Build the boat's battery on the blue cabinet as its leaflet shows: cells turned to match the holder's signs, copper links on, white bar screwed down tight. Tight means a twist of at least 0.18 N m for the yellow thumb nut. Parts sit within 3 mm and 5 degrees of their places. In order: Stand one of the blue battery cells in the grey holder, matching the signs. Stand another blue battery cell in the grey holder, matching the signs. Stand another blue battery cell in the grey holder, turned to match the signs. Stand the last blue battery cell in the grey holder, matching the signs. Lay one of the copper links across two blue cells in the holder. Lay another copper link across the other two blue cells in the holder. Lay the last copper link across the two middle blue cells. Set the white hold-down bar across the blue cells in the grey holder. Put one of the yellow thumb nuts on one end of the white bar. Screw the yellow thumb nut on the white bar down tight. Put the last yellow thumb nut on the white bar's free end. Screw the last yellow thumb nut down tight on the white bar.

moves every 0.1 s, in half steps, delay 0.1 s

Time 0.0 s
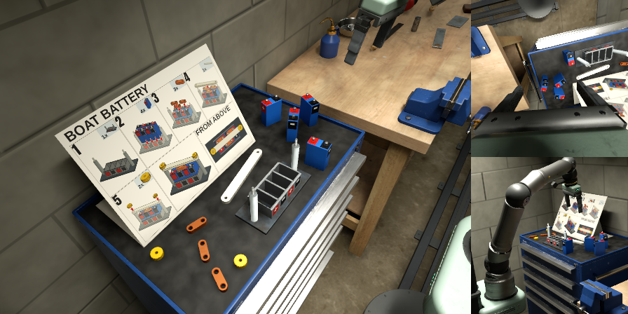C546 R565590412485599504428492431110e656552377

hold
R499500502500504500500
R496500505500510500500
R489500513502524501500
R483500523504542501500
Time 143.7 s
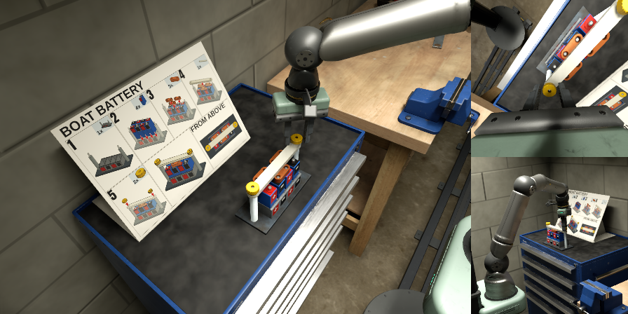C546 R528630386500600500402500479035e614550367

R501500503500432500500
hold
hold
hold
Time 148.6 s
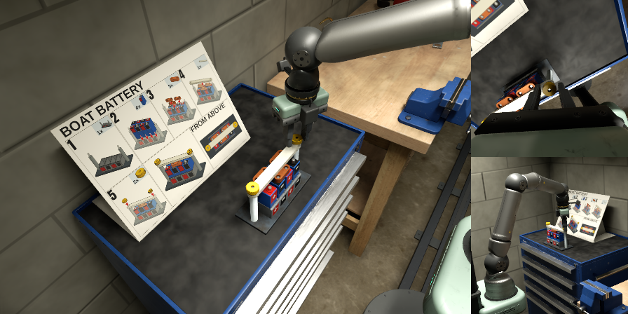C546 R528630386500600500586500552035e610548355

R500500500500384500500
R500500500500384500500
R500500500500382500500
R500500500502384501500
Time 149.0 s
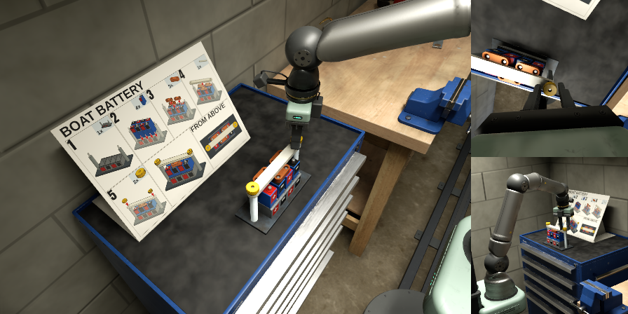C546 R528630386500600500502500600035e611548359

R500500500502384501500
R501500498501384498500
R500500500501382498500e508506524
R500500500500382500500
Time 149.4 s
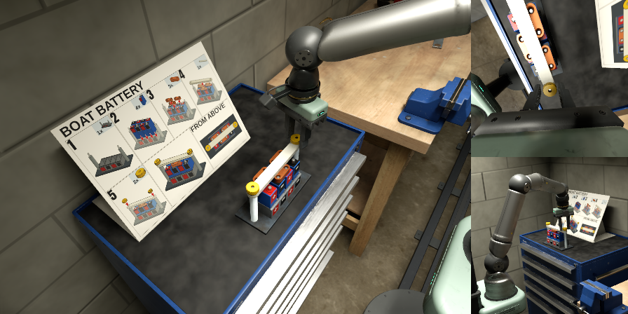C546 R528630386500600500423500564035e612549363

R502500501500384500500
R500500500502384501500
R500500500500384500500
R500500500500392500500
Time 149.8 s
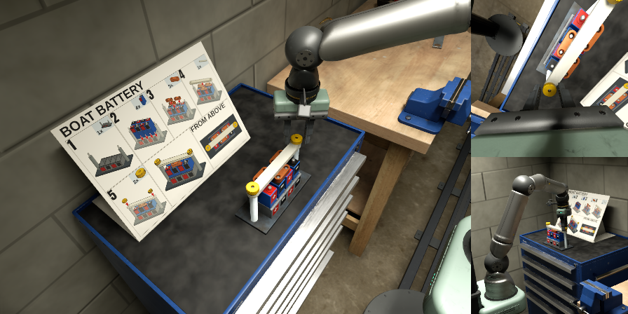C546 R528630386500600500400500491035e614550366

R500500500500434500500
R501500498500478500500
hold
hold
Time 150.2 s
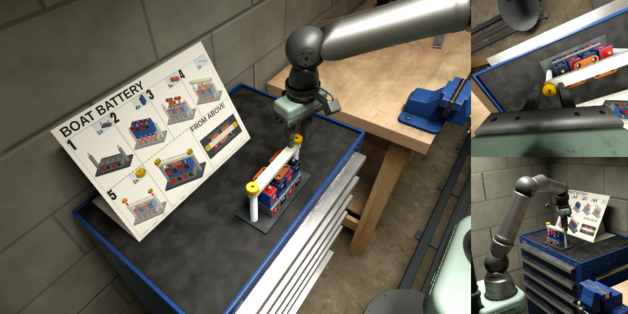C546 R528630386500600500418500443035e615551370

R500500500500500500465
hold
hold
hold
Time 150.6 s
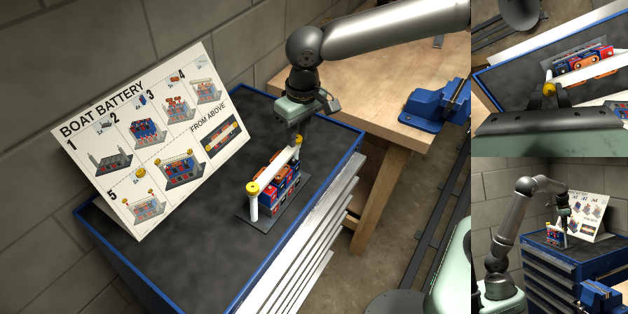C546 R528630386500600500418500442025e615551370

R498500499500510500500
R498500499500550500500
R498500499500594500500
R500500500500614500500
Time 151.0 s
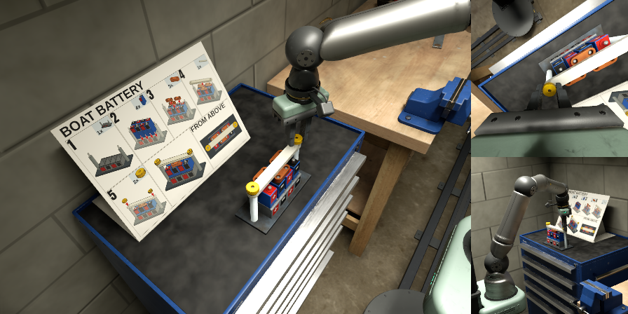C546 R528630386500600500406500466025e614551368

R500500500500618500500e494494481
R500500500500616500500
R500500500499616502500
R500500500499616502500
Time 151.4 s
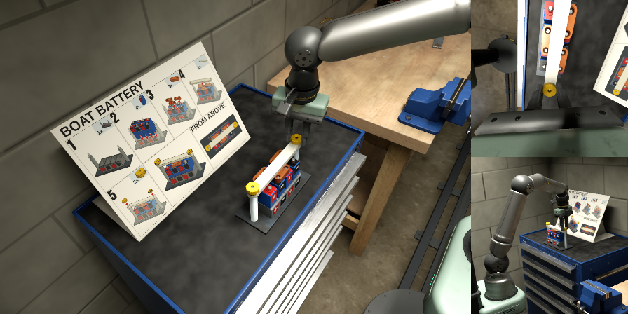C546 R527630386500600500415500552025e613549363

R500500500500618500500
R503500499500618500500
R503500499500616500500
R503500499498616499500
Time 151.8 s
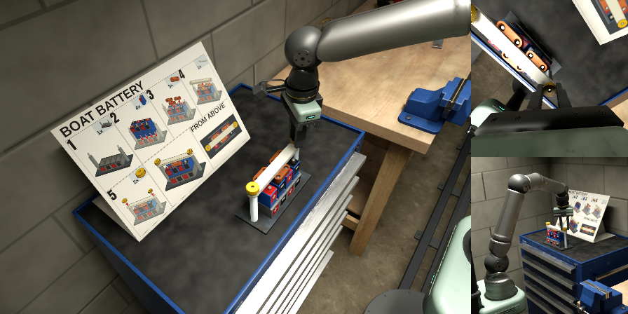C546 R527630386500600500487500599025e611548359

R503500499497618501500
R503500499499618502500
R501500496498616499500
R501500496498618499500
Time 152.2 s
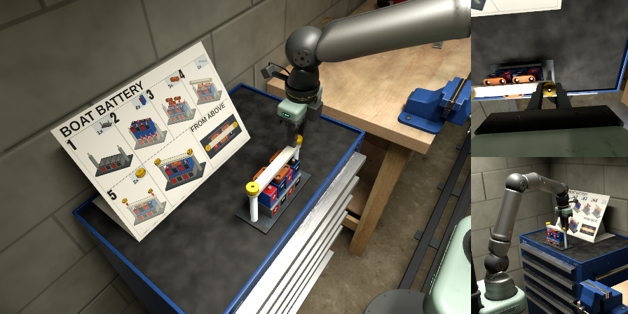C546 R527630386499600501570500572025e610548355

R501500496497618501500
R501500496497616501500
R501500496497616501500
R500500496499618502500
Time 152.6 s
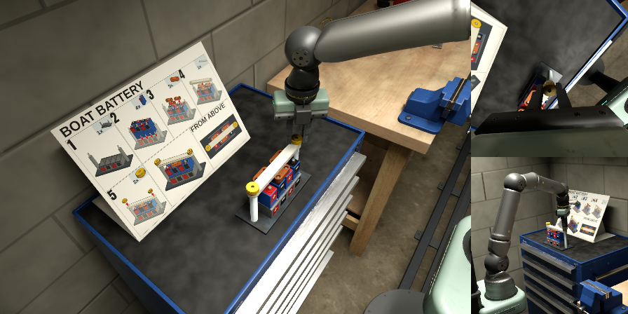C546 R528630387500600500598500479025e608547352

R500500496499618502500
R500500496499616502500
R499500497499616502500e500498496
R499500497499616502500
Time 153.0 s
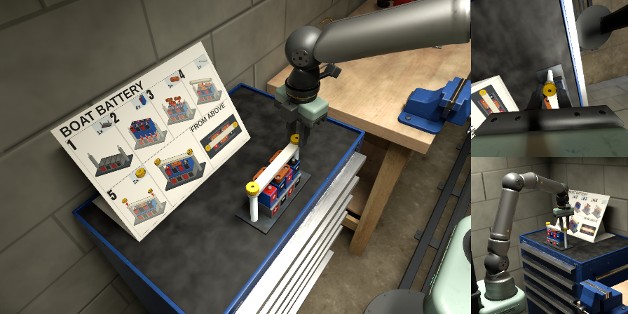C546 R528630386500600500554500416025e607547350

R499500497499610502510
R499500497499568502500
hold
R500502500500502500500
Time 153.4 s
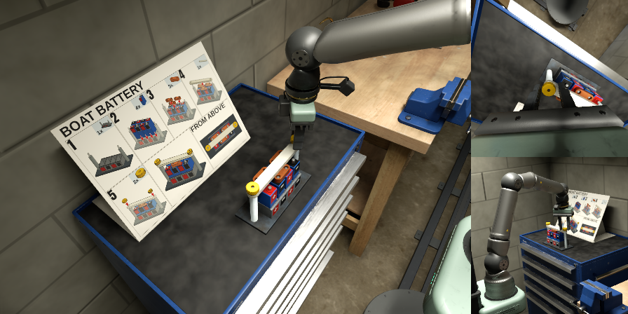C546 R528630386500600500494500400035e607547348

R498502499500492500500
R498500499500450500500
R499498502500406500500
R501500503500388500500
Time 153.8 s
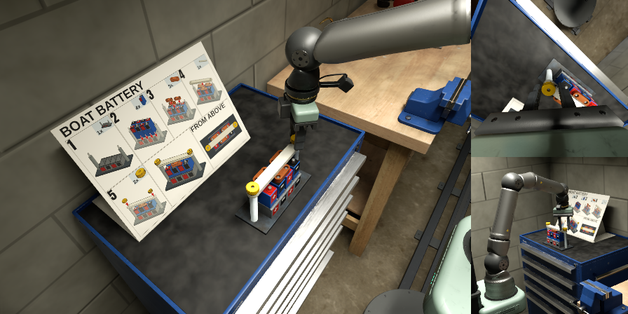C546 R528630386500600500530500405035e607547349

R502500501501384498500
R500500500503384499500
R498500499500384500500
R500500500500384500500
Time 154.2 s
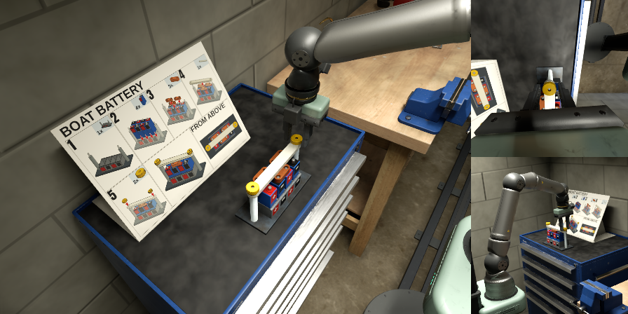C546 R528630386500600500588500453035e608547351

R500500500500384500500
R500500500500384500500
R500500500500384500500
R500500500500384500500
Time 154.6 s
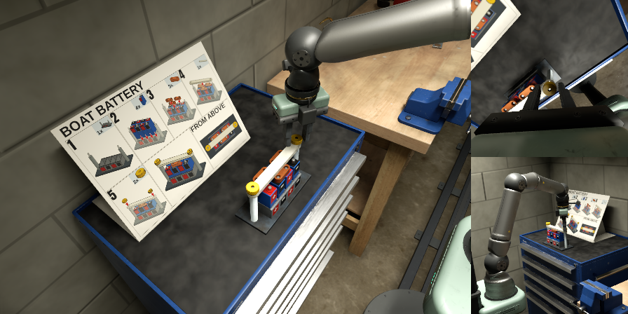C546 R528630386500600500587500549035e609547354

R501500498500384500500e508504518
R500500500502384501500
R500498500502384501500
R500500500501384498500
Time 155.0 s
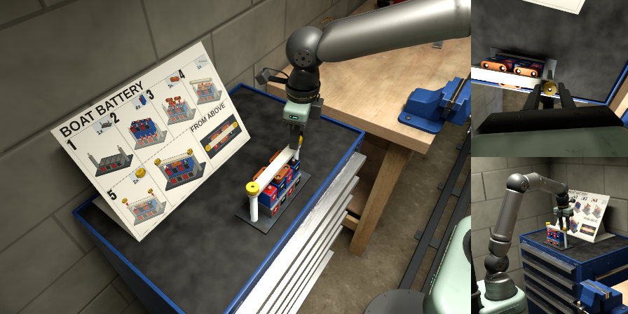C546 R528630386499600500516500599035e611548357

R500500500501384498500
R500500500500382500500
R501500498500384500500
R500500500500384500500
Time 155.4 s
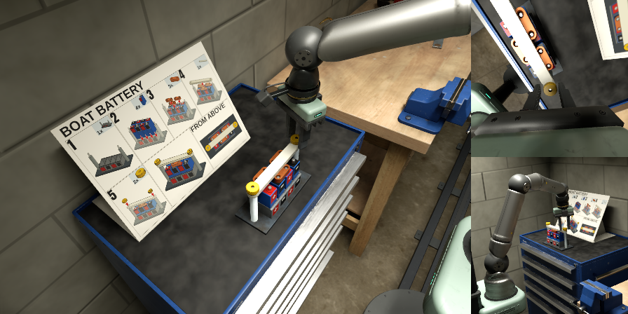C546 R528630386500600500442500581035e612549360

R500500500502384501500e510504525
R500500500502384501500
R502500501500384500500
R500500500500384500500
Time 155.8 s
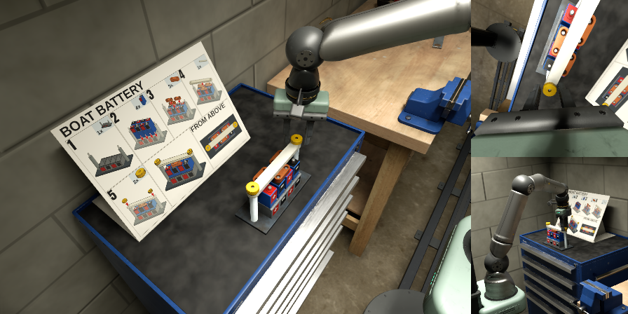C546 R528630386500600500400500506035e613550365

R499500502500392500500
R500500500500432500500
hold
hold
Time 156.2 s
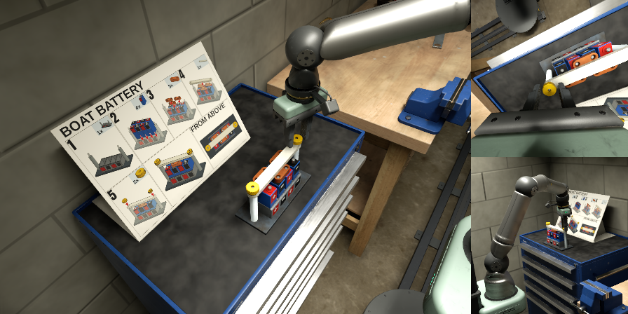C546 R528630386500600500416499446035e615551370

hold
R500500500500500500465
hold
hold
hold
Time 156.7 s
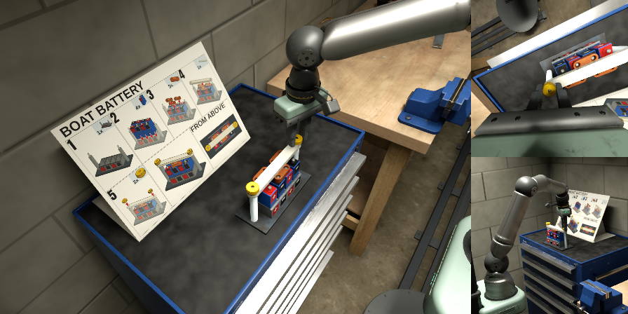C546 R528630386500600500416500446026e615551369

R498500499500508500500
R498500499500550500500
R498500499500594500500
R500500500500612500500
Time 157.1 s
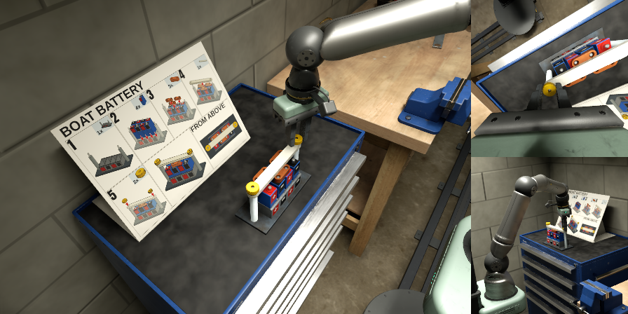C546 R528630386500600500408500460025e614551368

R500500500500616500500
R500500500500616500500
R500500500500616500500
R500500500500616500500
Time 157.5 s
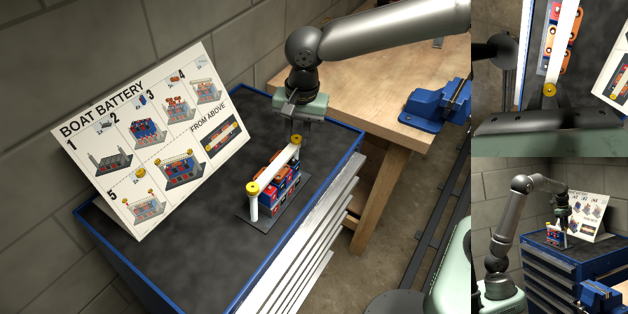C546 R527630386500600500411500545025e612549363

R503500499499616502500
R503500499499616502500
R503500499500616500500
R503500499498618499500
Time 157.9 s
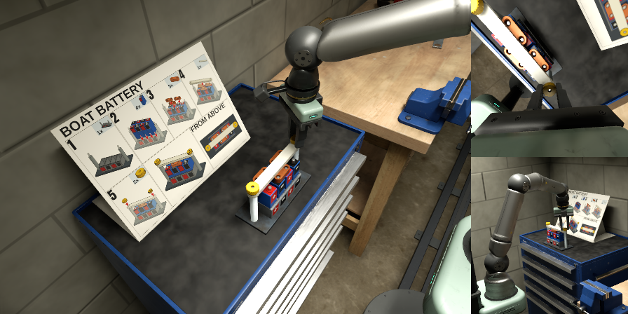C546 R527630386499600500489500599025e611548357

R503500497498618499500
R501500496498616499500
R501500496498616499500e498500495
R501500496497616501500
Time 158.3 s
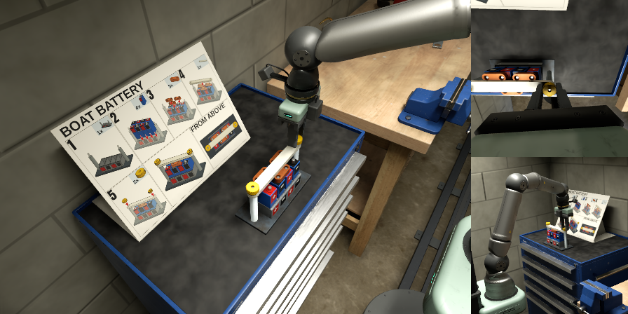C546 R527630386500600501563500578025e610548355

R501500496497616501500
R500500496497616501500
R500500496497616501500
R500500496499616502500
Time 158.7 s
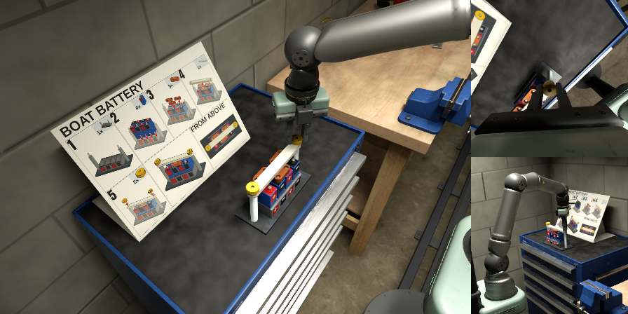C546 R528630387500600501600500500025e609548353

R500500496499614502500
R500500496499616502500
R499500497499618502500
R501500498499618502500
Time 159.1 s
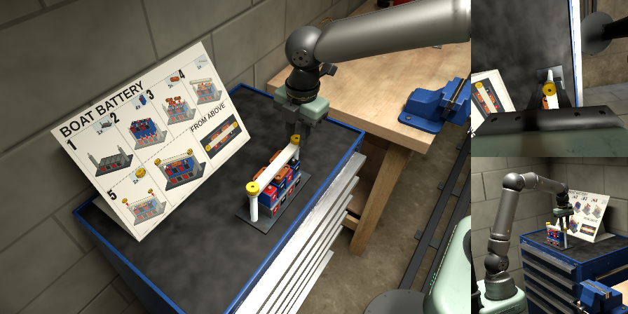C546 R528630386500600500564500423026e608547350

R501500498500610500500
R501502498498570499500
hold
R503502499500506500500
